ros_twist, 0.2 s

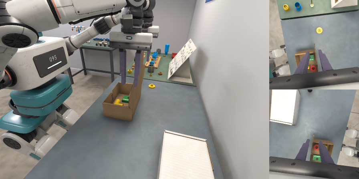R 549 -137 1039, -1 -7 -100, -99 11 0, 36. L 579 157 1038, 1 7 -100, 100 -10 0, 35. Base. Camera 615 -545 1255, -10 85 -52, 99 13 3

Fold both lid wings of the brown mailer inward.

right_twist: {linear: {x: 0.000, y: 0.000, z: 0.000}, angular: {x: 0.00, y: 0.00, z: 0.00}}
right_gripper: {position: 0.036}
left_twist: {linear: {x: 0.000, y: 0.000, z: 0.000}, angular: {x: 0.00, y: 0.00, z: 0.00}}
left_gripper: {position: 0.035}
cmd_vel: {linear: {x: 0.000, y: 0.000}, angular: {z: 0.00}}
